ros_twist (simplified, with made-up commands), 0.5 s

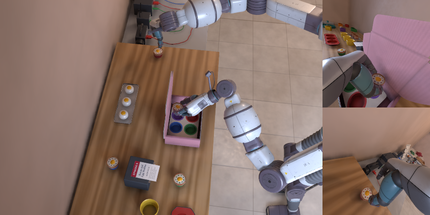R 899 -444 125, -1 0 -100, 48 -88 -1, 41, tips 22 16 154, 21 100 155, 9 54 93. L 738 -30 102, 64 -29 -71, -42 -91 -1, 27, tips 22 -24 153, 22 -89 154, 8 -55 81. Base. Camera 696 956 1582, 7 -55 -83, -99 -12 -1

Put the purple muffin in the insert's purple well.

right_twist: {linear: {x: 0.000, y: 0.000, z: 0.000}, angular: {x: 0.00, y: 0.00, z: 0.00}}
right_gripper: {position: 0.041}
right_thumb: {thumb_x: 0.000, thumb_y: 0.000, thumb_z: 0.000}
right_index: {index_x: 0.000, index_y: 0.000, index_z: 0.000}
right_middle: {middle_x: 0.000, middle_y: 0.000, middle_z: 0.000}
left_twist: {linear: {x: 0.001, y: 0.000, z: -0.081}, angular: {x: 0.00, y: 0.00, z: 0.00}}
left_gripper: {position: 0.013}
left_thumb: {thumb_x: 0.000, thumb_y: 0.000, thumb_z: 0.000}
left_index: {index_x: 0.000, index_y: 0.000, index_z: 0.000}
left_middle: {middle_x: 0.000, middle_y: 0.000, middle_z: 0.000}
cmd_vel: {linear: {x: 0.000, y: 0.000}, angular: {z: 0.000}}
